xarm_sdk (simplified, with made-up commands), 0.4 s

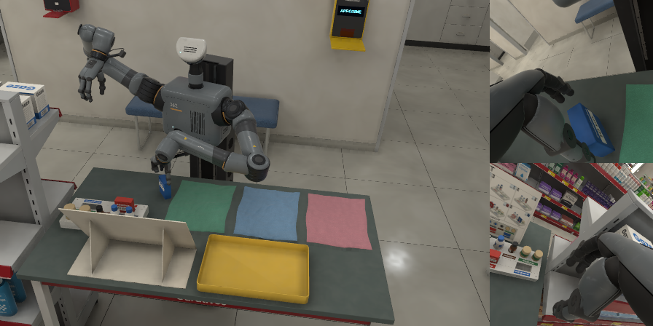R 372 -278 444, 1 -1 -100, 100 -8 1, 58, tips 17 10 124, 27 84 124, 6 84 124, -13 40 67. L 323 -18 103, -2 -1 -100, 60 80 -2, 91, tips 17 7 124, 29 -101 125, 6 -100 125, -13 -40 66. Base. Camera 1644 848 1200, -78 -29 -55, -38 92 4
right.set_servo_cartesian([371.8, -277.6, 443.8, 179.4, 0.4, 85.2])
right.set_gripper_position(510)
right.move_thumb(16.6, 9.5, 123.8)
right.move_index(26.9, 83.6, 124.4)
right.move_middle(5.6, 83.7, 124.2)
right.move_ring(-13.1, 40.3, 66.7)
left.set_servo_cartesian([322.9, -17.7, 102.9, -179.0, -0.8, 143.1])
left.set_gripper_position(806)
left.move_thumb(16.9, 7.0, 123.6)
left.move_index(28.5, -100.6, 124.6)
left.move_middle(5.6, -100.4, 124.5)
left.move_ring(-13.1, -40.3, 66.2)
base.move(0.0, 0.0, 0.0)

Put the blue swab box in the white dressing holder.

right.set_servo_cartesian([371.8, -277.7, 443.8, 179.4, 0.4, 85.2])
right.set_gripper_position(513)
right.move_thumb(16.7, 9.6, 123.8)
right.move_index(26.6, 83.8, 124.4)
right.move_middle(5.6, 83.8, 124.2)
right.move_ring(-13.1, 40.3, 66.8)
left.set_servo_cartesian([323.1, -17.8, 78.8, -179.1, -0.4, 143.1])
left.set_gripper_position(811)
left.move_thumb(17.0, 7.1, 123.6)
left.move_index(28.8, -100.7, 124.5)
left.move_middle(5.6, -99.8, 124.5)
left.move_ring(-13.2, -40.3, 66.3)
